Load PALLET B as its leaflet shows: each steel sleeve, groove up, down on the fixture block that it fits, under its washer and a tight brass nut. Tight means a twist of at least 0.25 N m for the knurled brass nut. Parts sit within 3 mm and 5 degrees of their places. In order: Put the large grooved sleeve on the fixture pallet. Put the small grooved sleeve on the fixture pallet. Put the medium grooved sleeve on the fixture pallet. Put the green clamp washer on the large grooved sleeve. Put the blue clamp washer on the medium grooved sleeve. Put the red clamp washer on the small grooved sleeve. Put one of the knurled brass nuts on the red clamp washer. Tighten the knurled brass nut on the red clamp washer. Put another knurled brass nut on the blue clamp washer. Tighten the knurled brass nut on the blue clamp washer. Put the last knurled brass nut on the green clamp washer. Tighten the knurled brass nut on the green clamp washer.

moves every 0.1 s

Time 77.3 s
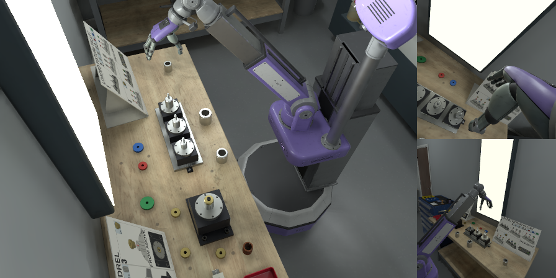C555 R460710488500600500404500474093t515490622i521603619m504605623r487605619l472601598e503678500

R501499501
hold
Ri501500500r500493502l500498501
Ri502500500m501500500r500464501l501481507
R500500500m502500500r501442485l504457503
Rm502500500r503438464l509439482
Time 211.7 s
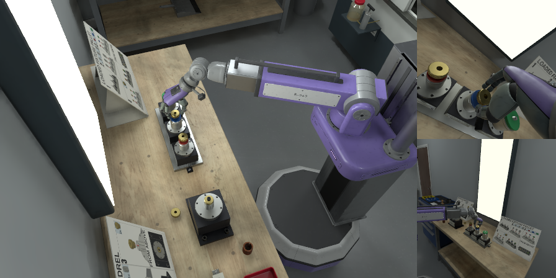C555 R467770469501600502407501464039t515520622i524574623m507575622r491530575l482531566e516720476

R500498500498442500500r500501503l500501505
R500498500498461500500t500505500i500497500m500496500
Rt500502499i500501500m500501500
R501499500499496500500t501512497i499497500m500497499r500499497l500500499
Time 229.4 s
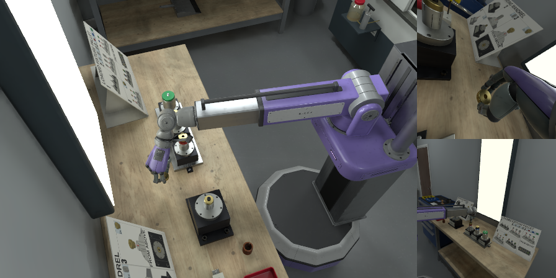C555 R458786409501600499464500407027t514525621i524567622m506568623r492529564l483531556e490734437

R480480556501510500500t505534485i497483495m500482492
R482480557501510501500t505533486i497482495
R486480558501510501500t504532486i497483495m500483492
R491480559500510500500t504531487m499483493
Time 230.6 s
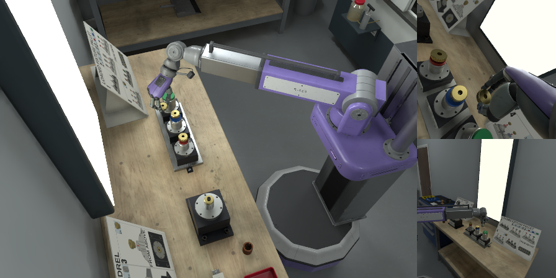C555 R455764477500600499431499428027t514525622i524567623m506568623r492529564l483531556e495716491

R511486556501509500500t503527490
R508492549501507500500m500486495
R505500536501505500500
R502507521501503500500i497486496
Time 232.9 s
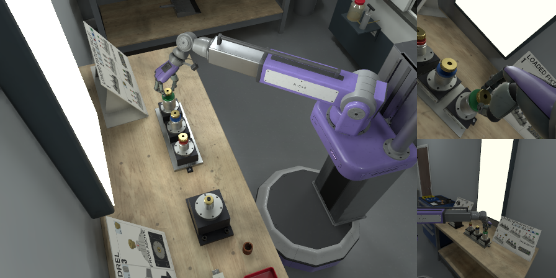C555 R457767496501600500409501458027t513525622i524567623m507568623r492529564l483531556e504717502

R501499500500562500500t505530488i497485496m499484494
R501499500501562501500
R501499500501562501500t505530488i497483496
R501499500501562500500
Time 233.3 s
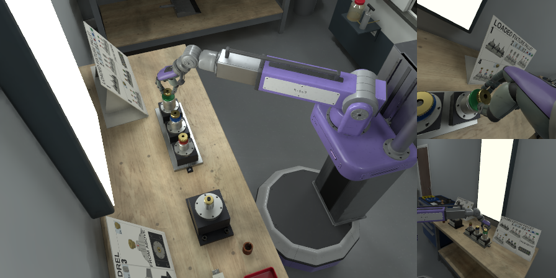C555 R457767496501600499404501529027t514525621i524567623m506569623r492529564l483531556e509717483

R501499500501562500500
R501499500501563500500
R501500500501563500500t504522493i498488497m500488496
R501500501501563499500t501508498i499496499m500496499
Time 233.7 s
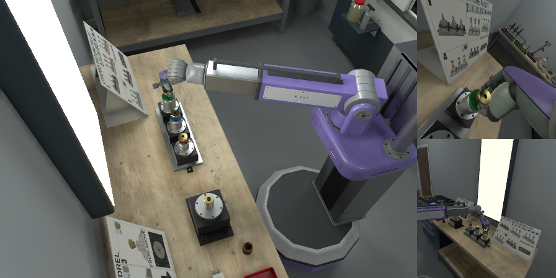C555 R457767496499600499467500594028t514525622i524567623m507569623r492529564l483531556e496717469

R501500501500563499500t500499500i500501500m500501500r500500501
R501500500500562499500r500500501
R502500500500555498500r500500499
R501499501500520498500r500500499
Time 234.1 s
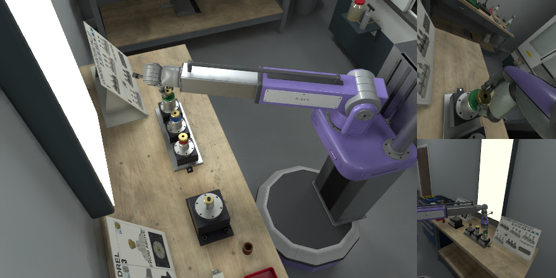C555 R457767496499600500544500590032t513523622i525570623m507571623r492529565l483531556e474717467

R502499501500481498500t501498500i499502500m500502500r499500500
R502499501500453499500t501495500i499506500m500506500r500500503l500500502
R501499500500442500500t501495500i499507500r500499505l500500508
R500498500500439500500t501498500i500504500m500503500r499501509l500500510
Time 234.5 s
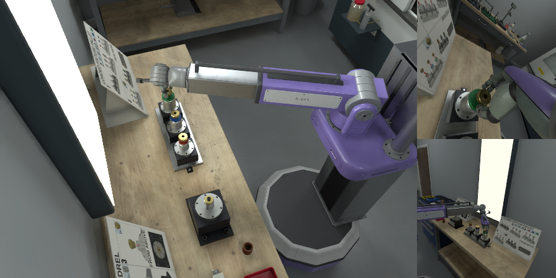C555 R457767496500600500502500600040t514519622i524575623m507575623r492529567l483531559e485718466

R501498500500437501500l500500505
R501499500500437501500i500499500m500499500r499502505l500500505
R501499500500438501500t500501500r500501503l500500504
R501499500500437501500r500501503l500500504
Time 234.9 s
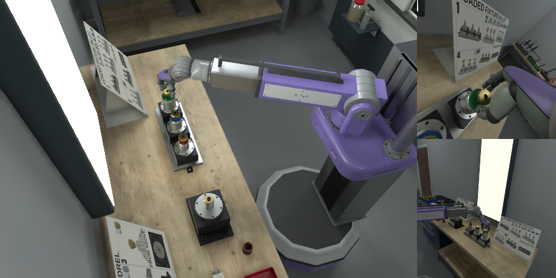C555 R457767496502600500427501568041t515519622i524575623m507575623r491530575l482531566e504718475

R501498500499438501500r500501502
R501498500499437501500l500501502
R500498500499438502500l500501502
R500499500499438501500
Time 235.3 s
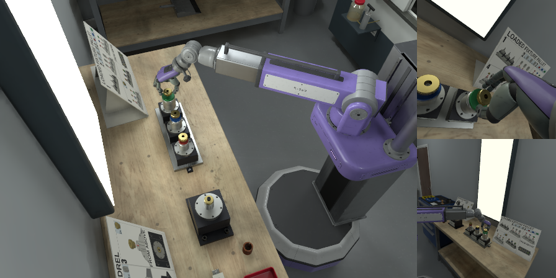C555 R457767496501600501400501492040t515520622i524575623m507575623r491531578l482531569e508717493

R500499500498438501500t500501500i500496500m500497500l500501502
R500499500498441500500t500505500i500493500m500494500
R501498500498449500500
R501498500498467500500m500496500
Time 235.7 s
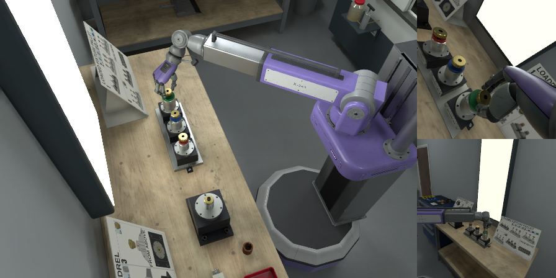C555 R457767496500600501434501425033t515522622i524569623m507570623r491532578l482532570e496717509

Rt500508498i500495499m500496498r500499499l501500500
Rt501518495i499490498m499492497r500499496l501499497
Rt502525492i498487497m499489496l502499496
R500499500t501523492i498489497r500499496
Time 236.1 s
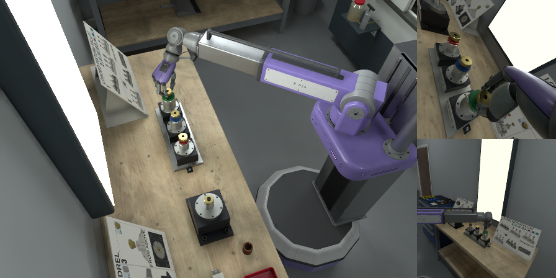C555 R458767496500600500444500417028t516523622i524566623m506568622r491531576l482531568e493718511

R500499500500512500500t501524492i498487497m500489496r500499496l502500496
R500499500500533500500t501522493i499488498m500490497r500499496l501499496
R500499500500552500500t500521494i499489498m500491497r500499496l501499496
R500500501500560500500t500519495i499490498r500499496l501499496
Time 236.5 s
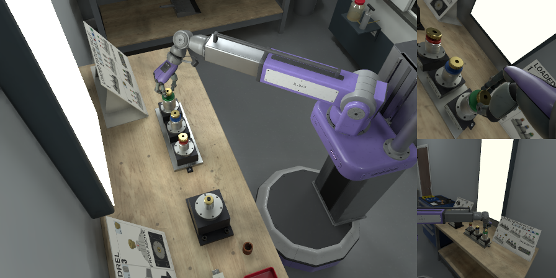C555 R457767496501600500418500443028t515524622i524566623m506568623r492530572l483530563e501718505

R500500501501562500500t501515496i499492498m500493498r500499496
R500500502501562500500t502511498i499495499m500495499r500499496l501500498
R501499501501562501500t502508498i499496499m500496499r500499496l500501498
R501500501501562501500t502506498i499496499m499497499r500500496l500501499
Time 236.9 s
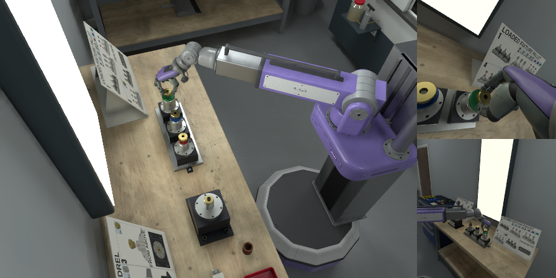C555 R457767496501600499403501523029t515524622i524567623m507569623r492528568l484530559e509717487

R501500501502562500500t501505499l500501500
R501500502501563499500m499495499l500501502
R501499502501562499500t501510498i499492499m500493498r500501498
R502499502501563499500t502515496i498490498m500491497l501500501
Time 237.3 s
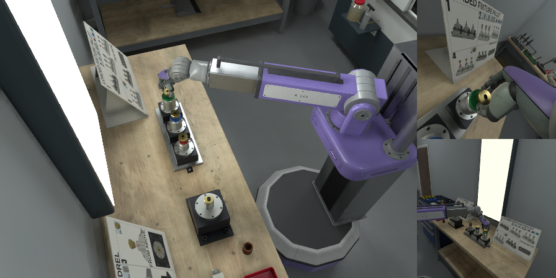C555 R457767496500600498451501587029t516523622i524567623m506569623r492529566l483531559e499717471

R503499501501563499500t501516496r500500497l501500499
R503500501501563499500t501514496i498492498m500493498
R503499500501563498500t500507498i499496499m500497499r500500499
R503499500500561498500t499500500i501500500m500501500r500500501l500500501
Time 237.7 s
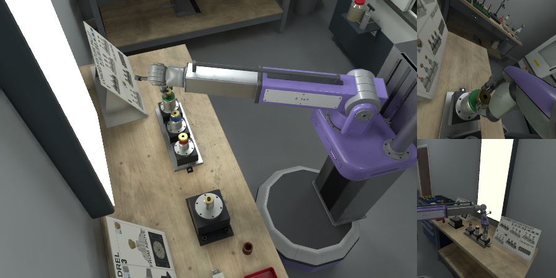C555 R457767497499600500533501595029t517523622i524567623m507569623r492529565l483531557e478717467

R502499500500536499500t499499500i500501500
R501499500500493499500t499499500i500501500m500501500
R501499500500457499500t501499500i500501500m500501500
R501499500500441500500i500501500m500502500
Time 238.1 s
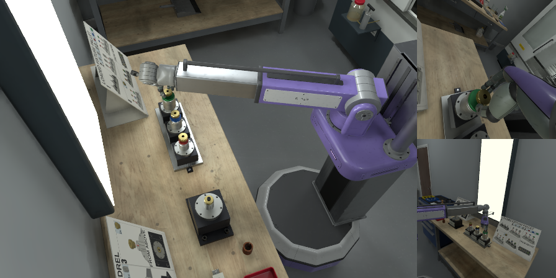C555 R458767497500600499539500592033t516521622i524569623m507570623r492529566l483531558e475718467

R500499500500437500500t500496500i500505500m500505500r500500501l500500502
R500499500501437501500t499497500i499508500r499501505l500500506
R500498500501436501500t499498500i499506500r499501506l500500505
R500498499500437502500t499501500i499502500l500501508
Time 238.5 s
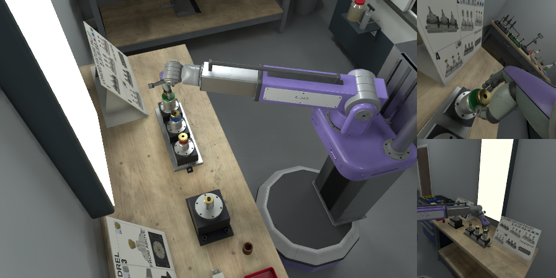C555 R457768496502600500459501591042t515518622i524576623m507575623r492529571l483531562e497718470

R500498499500437502500i500499500r500501503l500501506
R500498500500437502500r500501503l500501506
R501498500500436502500r500501503
R501498501500437502500r500501503
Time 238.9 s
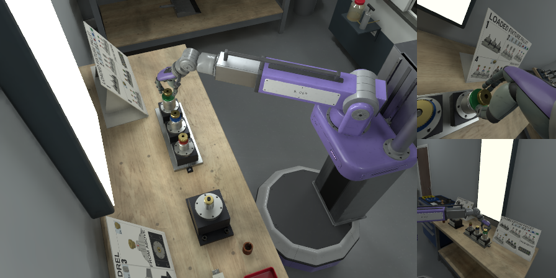C555 R457768496502600500405502530040t515520622i524575623m507575623r492531576l482531568e508718485

R500498501499437502500l500501502
R500498501499437501500
R500498500499436501500t500504500i500494500m500496500
R501498500499438501500t500505500i500493500m500495500
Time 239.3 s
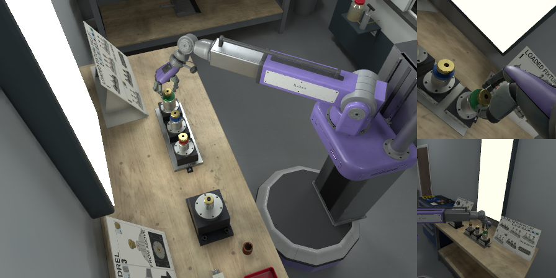C555 R457768496501600501414502449039t515520622i524574623m507574623r492532578l482532570e502718503

R500498500498451501500t500505500m500495500
R500498501498472501500t500504499i500497499m500499499
Rt501514496i499493498m499495498r500499497l501500498
Rt502524492i498488497m499490496r500499496l501499496
